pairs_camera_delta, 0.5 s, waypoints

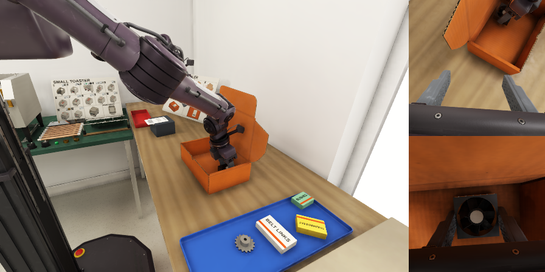R 90 126 765, 25 81 52, 46 37 -80, 57. L -61 -155 887, 42 90 7, -60 34 -72, 75. Base. Camera 465, 1 -90 -43

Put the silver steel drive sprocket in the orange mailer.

R: position x=+0 y=+1 z=-2 rotation rx=+0.3 ry=+0.3 rz=+0.0 grip=+11 | L: position x=+0 y=+0 z=+0 | base forward=+0 left=+0 turn_left=+0.0
